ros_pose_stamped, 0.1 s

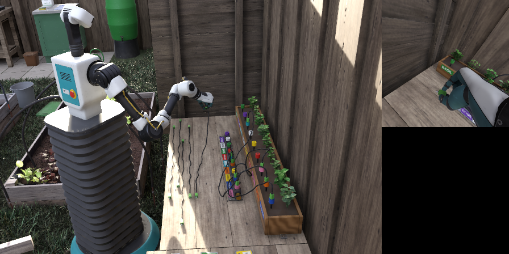R 504 -382 149, 28 19 -94, 80 -58 12, 2, tips 16 35 124, 16 58 125, 7 45 62, -10 43 56, -22 42 51. Base. Camera -1063 -1570 1066, 68 57 -47, 62 -78 -6
pose: {position: {x: 0.5041, y: -0.3820, z: 0.1486}, orientation: {x: -0.873, y: -0.456, z: -0.169, w: 0.021}}
gripper: {position: 0.0017}
thumb: {thumb_x: 0.0158, thumb_y: 0.0346, thumb_z: 0.1241}
index: {index_x: 0.0162, index_y: 0.0576, index_z: 0.1249}
middle: {middle_x: 0.0068, middle_y: 0.0449, middle_z: 0.0622}
ring: {ring_x: -0.0101, ring_y: 0.0430, ring_z: 0.0557}
little: {little_x: -0.0219, little_y: 0.0420, little_z: 0.0509}
base: {forward: 0.0000, left: 0.0000, turn_left: 0.000}

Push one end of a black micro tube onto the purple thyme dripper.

pose: {position: {x: 0.5134, y: -0.4038, z: 0.1674}, orientation: {x: -0.855, y: -0.507, z: -0.107, w: -0.014}}
gripper: {position: 0.0000}
thumb: {thumb_x: 0.0173, thumb_y: 0.0459, thumb_z: 0.1207}
index: {index_x: 0.0179, index_y: 0.0468, index_z: 0.1210}
middle: {middle_x: 0.0067, middle_y: 0.0449, middle_z: 0.0620}
ring: {ring_x: -0.0102, ring_y: 0.0433, ring_z: 0.0555}
little: {little_x: -0.0215, little_y: 0.0420, little_z: 0.0509}
base: {forward: 0.0002, left: 0.0000, turn_left: 0.000}
